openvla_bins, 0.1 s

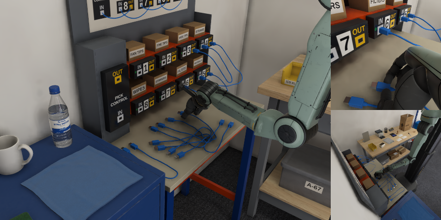R 86 22 1392, -47 66 58, 40 -43 81, 2, tips 21 40 127, 25 70 131, 8 53 80, -14 49 72. Base. Camera 714, 2 -88 -48

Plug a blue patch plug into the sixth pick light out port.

140 122 128 128 135 133 0 128 128 128 128 128 128 128 128 127 128 129 126 128 128 128
